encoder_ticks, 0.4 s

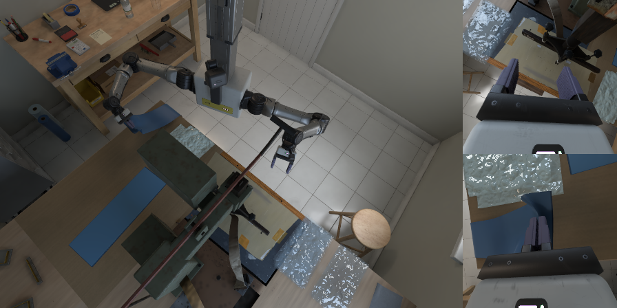R joints 122 97 -122 110 -54 68 -64, 396 -446 169, 24 67 -71, 94 -34 0, 2. L joints 101 95 -65 125 -96 76 32, 412 472 383, 77 0 -64, 0 -100 0, 70. Torso joints 218. Base. Camera 931 341 1527, -40 -10 -91, -35 93 5
3432,3152,658,3300,1432,2817,1316,2,3192,3127,1306,3469,956,2915,2410,70,218,0,0,2048

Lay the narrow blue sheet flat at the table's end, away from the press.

3351,3022,599,3141,1541,2731,1161,0,3191,3127,1307,3469,956,2915,2410,70,217,0,0,2048
